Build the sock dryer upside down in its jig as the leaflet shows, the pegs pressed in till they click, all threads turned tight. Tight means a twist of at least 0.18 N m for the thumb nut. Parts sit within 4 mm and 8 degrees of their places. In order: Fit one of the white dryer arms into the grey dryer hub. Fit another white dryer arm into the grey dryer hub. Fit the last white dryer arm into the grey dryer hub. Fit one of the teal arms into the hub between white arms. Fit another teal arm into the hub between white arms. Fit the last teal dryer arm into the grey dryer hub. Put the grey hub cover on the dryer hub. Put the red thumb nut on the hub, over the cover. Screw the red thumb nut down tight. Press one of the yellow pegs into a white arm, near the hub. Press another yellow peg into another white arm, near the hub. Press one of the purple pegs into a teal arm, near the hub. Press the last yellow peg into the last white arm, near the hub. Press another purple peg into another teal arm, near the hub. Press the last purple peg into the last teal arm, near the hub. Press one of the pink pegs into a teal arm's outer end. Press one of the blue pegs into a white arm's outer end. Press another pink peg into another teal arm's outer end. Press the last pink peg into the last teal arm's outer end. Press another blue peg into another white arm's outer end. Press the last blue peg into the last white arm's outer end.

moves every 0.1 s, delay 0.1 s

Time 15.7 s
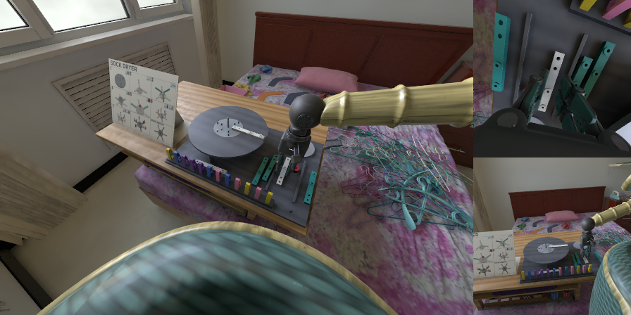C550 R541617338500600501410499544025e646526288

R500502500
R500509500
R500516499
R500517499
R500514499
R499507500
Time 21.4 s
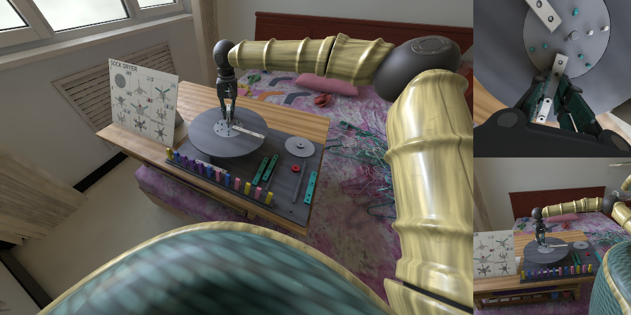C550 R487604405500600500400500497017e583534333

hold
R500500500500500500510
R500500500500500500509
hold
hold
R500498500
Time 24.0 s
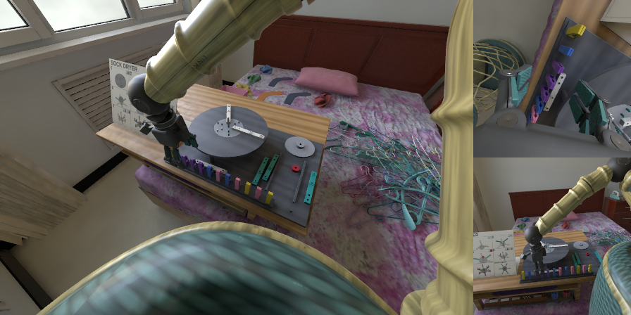C550 R450608340506599513539486591080e543486308

R500526500500504501500
R500517500
R500508500
hold
hold
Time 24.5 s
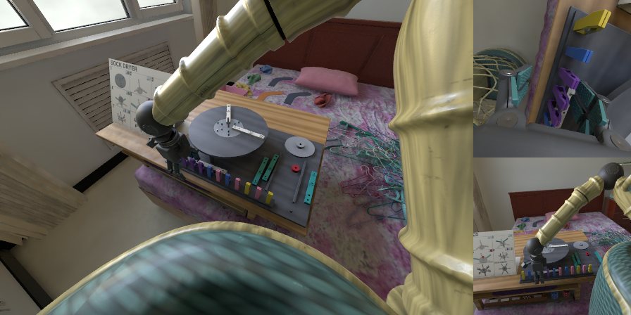C550 R450618340506599512545486588080e542491312

hold
Re503502503
Re509510510
Re515518515
Re517522517
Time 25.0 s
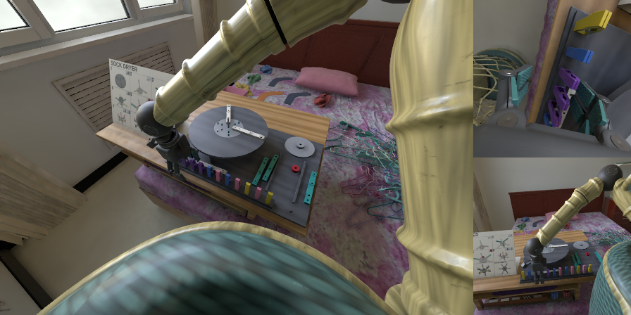C550 R450618339506599512545486588080e545495316

Re517523517
Re516523517
Re515525517
Re514526517
R499500500e514527516
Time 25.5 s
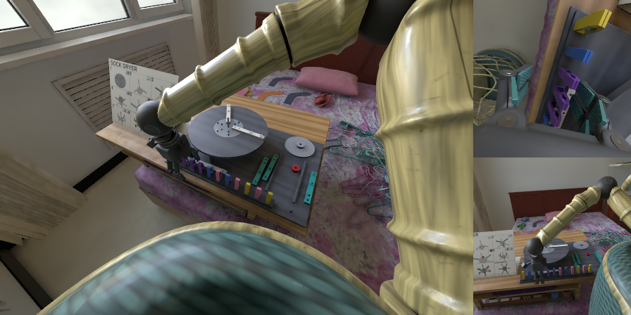C550 R450618340506599512545486588080e554509325

Re513528515
Re512528514
Re511529514
Re511531514
Re510532513
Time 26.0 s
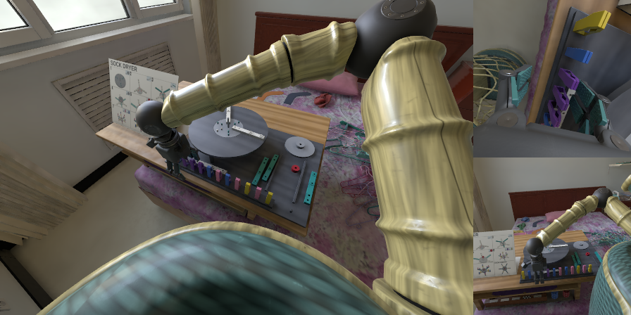C550 R450618340506599512545486588080e559521332

R500500500e509533512
Re507532511
Re506529509
R499506500e502523507
R498512501
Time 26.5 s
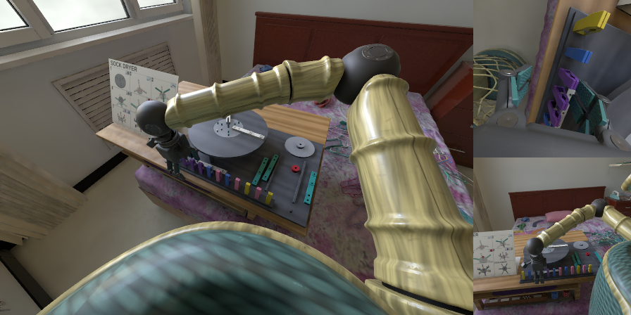C550 R450619340506599512545486588080e564541339

R498513501
R498512501
R499510501
R499507501
R492504504
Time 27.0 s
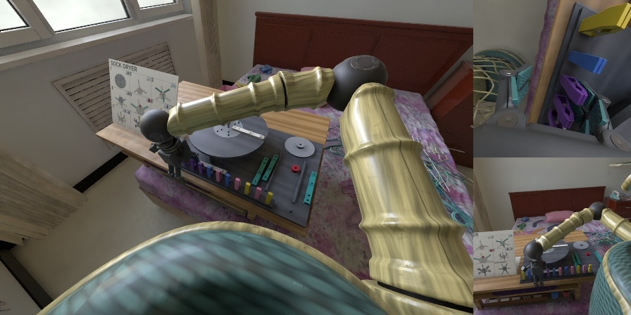C550 R449625340507599512545486588081e563544340

R483502509
R477502512
R474502513
R474502514
R474502515
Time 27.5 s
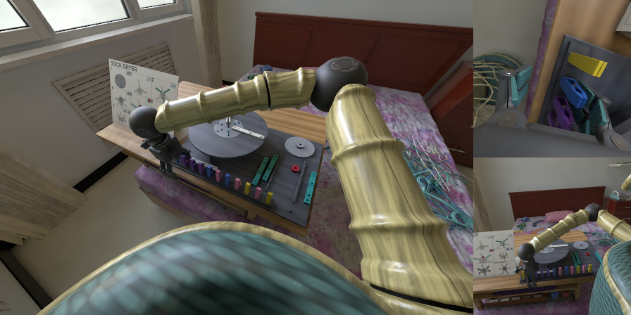C550 R438625346507599512545486588080e554545341

R476502516
R479502518
R484502517
R489502513
R494502507
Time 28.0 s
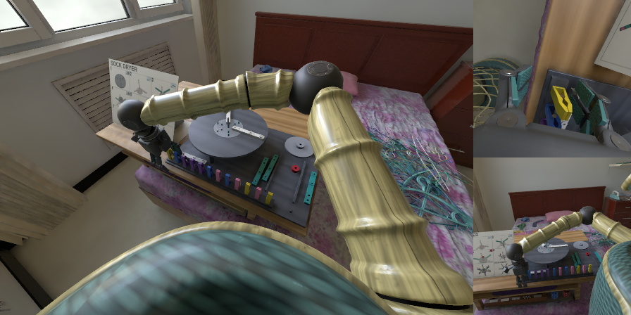C550 R427625355507599512545486588080e541547341

hold
hold
R504501502
R508501504
hold
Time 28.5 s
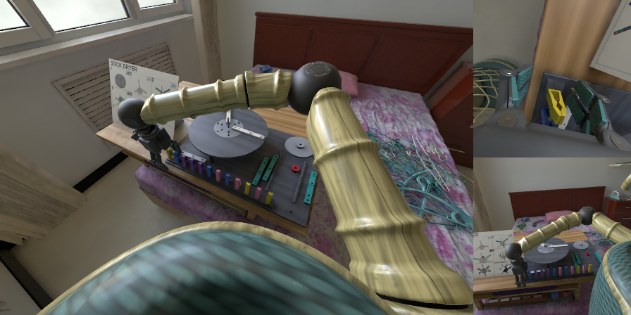C550 R428625356507599513545486588080e543547341

hold
R500502500
R501502500e502505501
hold
hold
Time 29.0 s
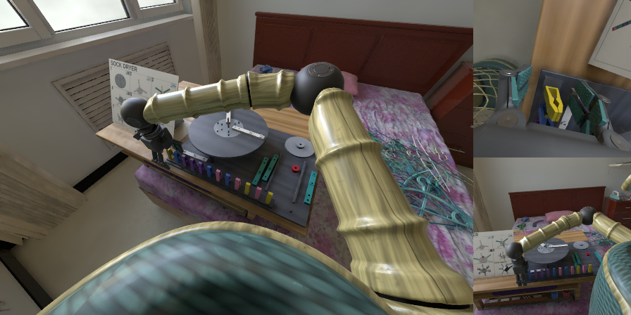C550 R429625356507599513545485588080e543547341

R498502499
R496502499
R496502499
hold
hold
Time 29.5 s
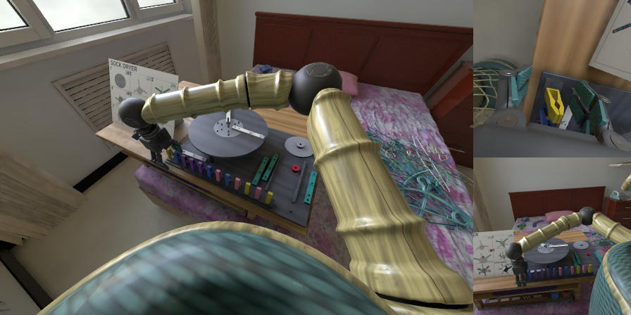C550 R428625356507599513545485588080e542547341

hold
R499491499
R499478498
R498462498
R499452497500500500460
